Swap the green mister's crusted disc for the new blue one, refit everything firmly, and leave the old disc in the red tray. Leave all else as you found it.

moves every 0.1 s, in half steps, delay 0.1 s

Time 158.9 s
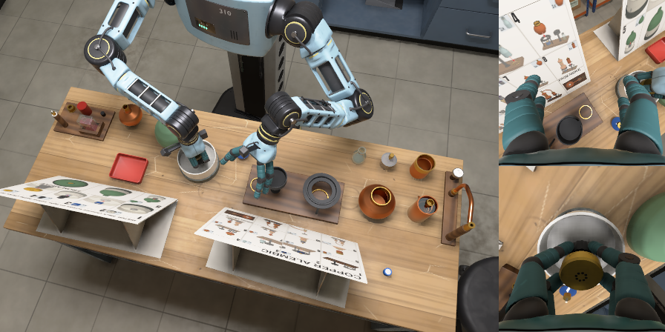C567 R444784380500600500443499582019t519482630i519516631m481514629r481484630e388722432 L485745347454578458432500574112t519566631i519434631m481434631r481566631e562750399

R502496500498352500500
R504496501498352500500
R504498501498352500500
R504498501500352500500
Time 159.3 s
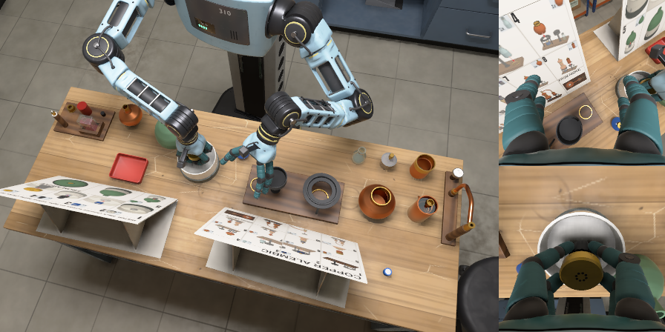C567 R444784380500600500401500514018t519482630i519517631m481515629r481484630e388720431 L485745347454578458432500574112t519566631i519434631m481434631r481566631e562750399

R504496501500352500500
R504496501500352500500
R504498501500352498500i500480491m500486494
R507498503500352498500
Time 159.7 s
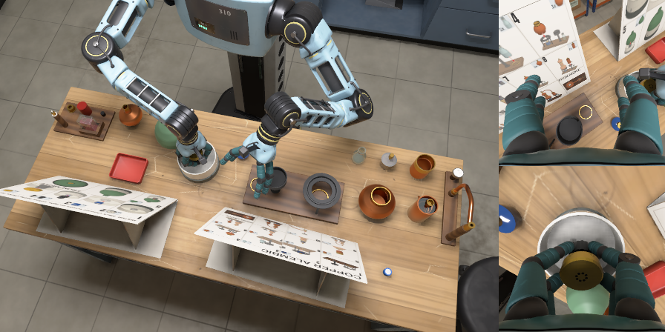C567 R443784380499600500422499437018t519482630i519517631m481515629r481484630e388718431 L485745347454578458432500574112t519566631i519434631m481434631r481566631e562750399

R507496503500352500500
R507496503500352500500
R507494503500358500500
R505492505500396500500
